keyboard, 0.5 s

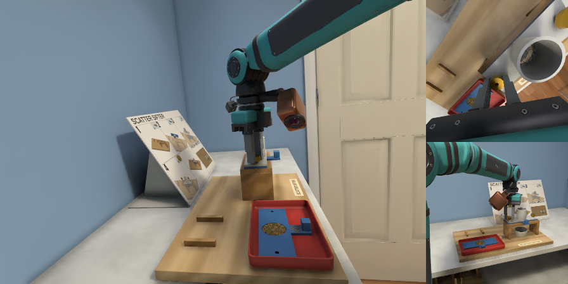R 94 146 590, 0 100 0, 70 0 71, 25. Camera 279, -2 16 99, 99 10 0

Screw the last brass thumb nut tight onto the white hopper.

> z16
